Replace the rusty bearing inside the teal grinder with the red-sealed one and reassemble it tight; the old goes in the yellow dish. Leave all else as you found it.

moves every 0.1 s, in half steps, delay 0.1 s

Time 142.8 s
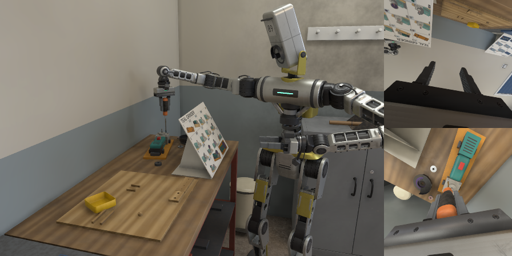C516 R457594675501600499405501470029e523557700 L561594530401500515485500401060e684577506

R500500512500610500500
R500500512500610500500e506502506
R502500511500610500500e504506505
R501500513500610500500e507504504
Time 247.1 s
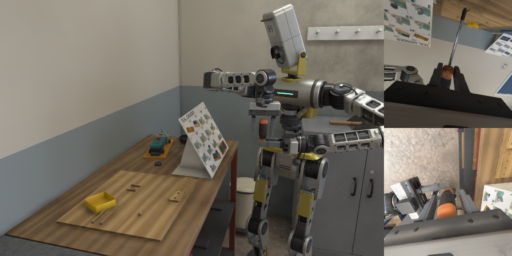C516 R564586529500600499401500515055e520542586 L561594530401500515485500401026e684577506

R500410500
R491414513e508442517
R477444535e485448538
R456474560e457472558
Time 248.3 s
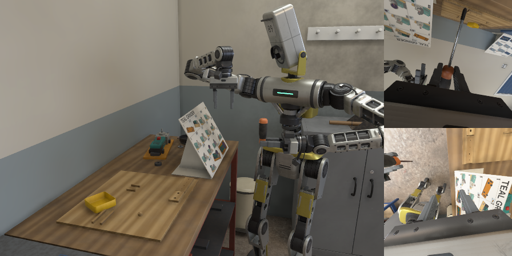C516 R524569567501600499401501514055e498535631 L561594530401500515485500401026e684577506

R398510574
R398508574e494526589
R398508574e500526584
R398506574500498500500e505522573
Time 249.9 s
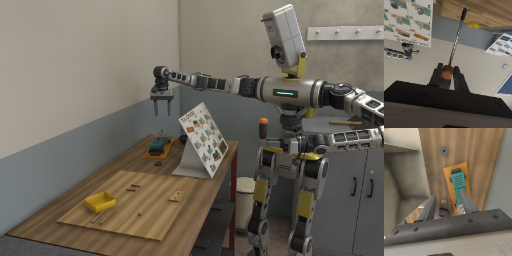C516 R458595640501600499400501509055e509558687 L561594530401500515485500401026e684577506

R482558611
R482558611502498501500
R484558609e537518531
R484556604e528514526
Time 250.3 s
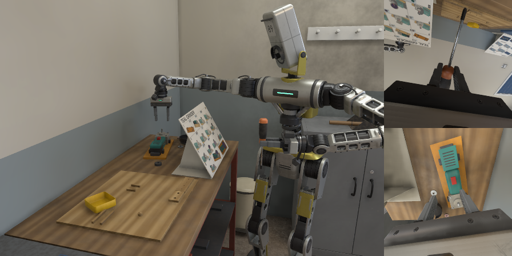C516 R454607661500600500400500508055e516560694 L561594530401500515485500401026e684577506

R485550593e524508518
R488540576
R493528555500498500500
R496518536
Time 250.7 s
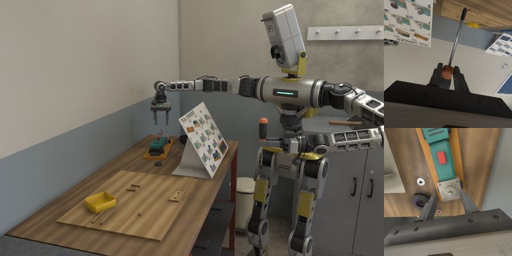C516 R451617679500600500400501508055e520562698 L561594530401500515485500401026e684577506

hold
hold
hold
hold
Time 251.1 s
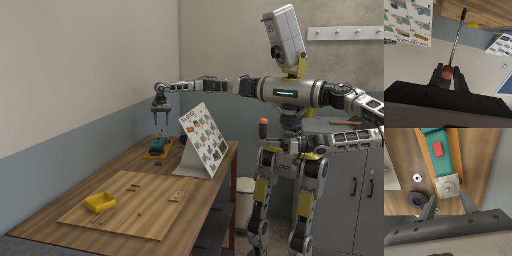C516 R451618682501600500400501507055e521562699 L561594530401500515485500401026e684577506

R500516500500500500533
R500530500
R500536500502502501500
R498536499
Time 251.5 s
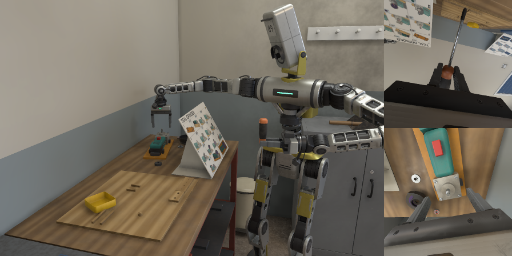C516 R451623682500600500400500508088e521562699 L561594530401500515485500401026e684577506

R500536500
R500536500
R500534500
R500530500499500502500
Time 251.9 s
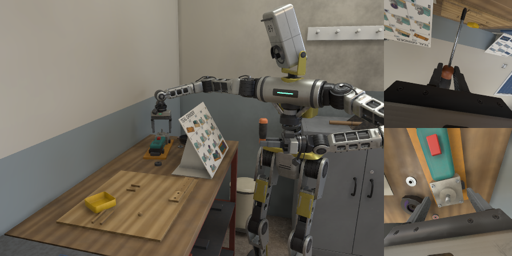C516 R451631682500600501400500508088e520562698 L561594530401500515485500401026e684577506

R500518500
hold
hold
R500500500500500500460
R500500500500500500460
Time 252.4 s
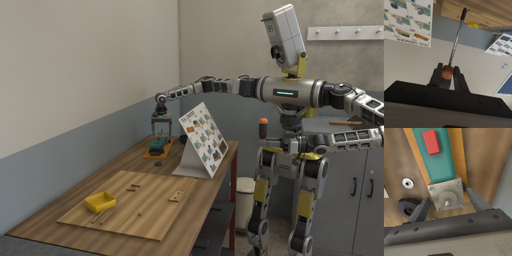C516 R451633682500600500400500508088e519562698 L561594530401500515485500401026e684577506

R500500500500500500460
R500500500500500500490
R500498500500500500490
R500494500500500500490
R500492500
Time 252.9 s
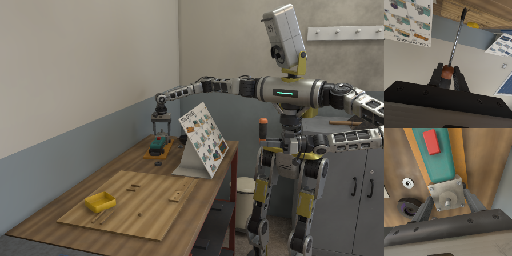C516 R451633682500600500400500508073e519562698 L561594530401500515485500401026e684577506

R500490500
R500490500
hold
R500496500
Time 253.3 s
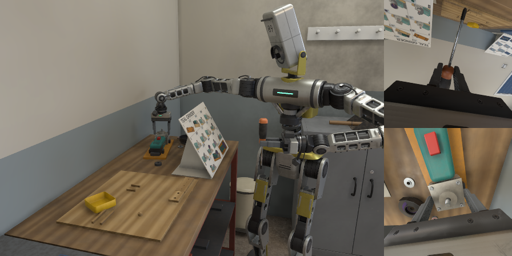C516 R451631682500600500400500508073e520562698 L561594530401500515485500401026e684577506

hold
hold
R500484500e503508502
R500464500
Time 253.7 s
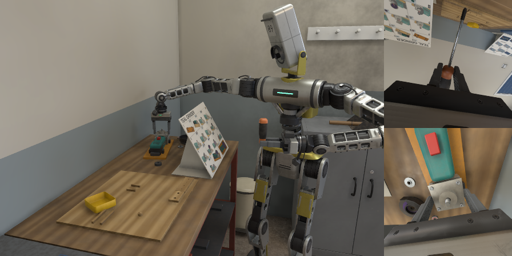C516 R451631682500600500400500508073e520562698 L561594530401500515485500401026e684577506

R502444497
R502436489
R501452458
R502476425
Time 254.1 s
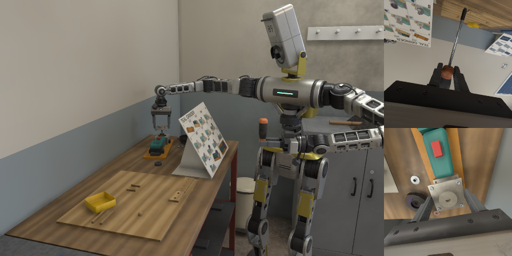C516 R451619680499600500400499508073e520562699 L561594530401500515485500401026e684577506

R502490398
R503496387
R503500380
R503500380
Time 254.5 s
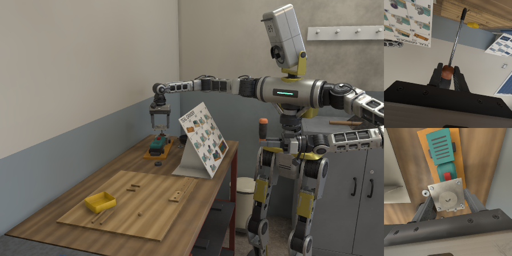C516 R451617658500600500400499508073e513560692 L561594530401500515485500401026e684577506

R504500381
R504500381
R504500381
R503502382
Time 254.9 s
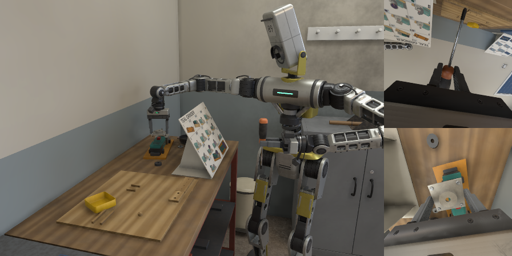C516 R452617632500600500400500508073e504558679 L561594530401500515485500401026e684577506

R502510384e462488423 Le500500500
R503528394
R502558420
R501588451
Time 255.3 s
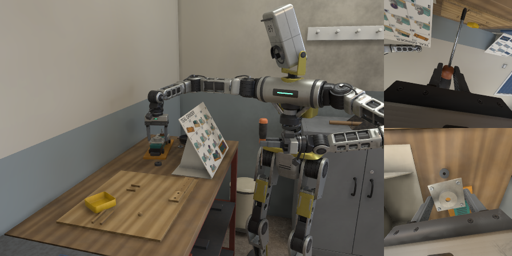C516 R453622608500600500400500508073e497557663 L561594530401500515485500401026e684577506

R500594478
R501584496
R501562503
R499542502
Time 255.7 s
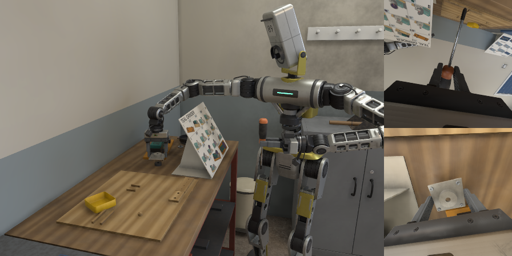C516 R453641603500600500400500508073e495563657 L561594530401500515485500401026e684577506

R499520502
R499506502
hold
hold
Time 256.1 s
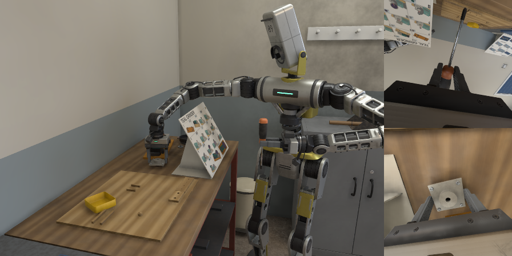C516 R453645604500600500400500508073e495564656 L561594530401500515485500401026e684577506

hold
R502500501500500500515
hold
R500500500
hold
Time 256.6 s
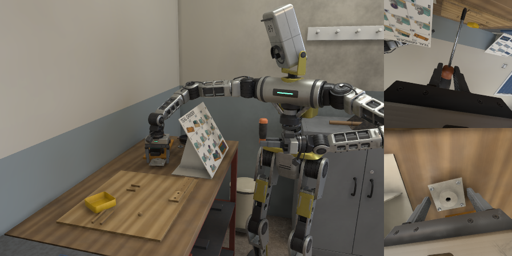C516 R453645604500600500400500508088e495564656 L561594530401500515485500401026e684577506

R500496500
R500476500
R500450500
R501424503
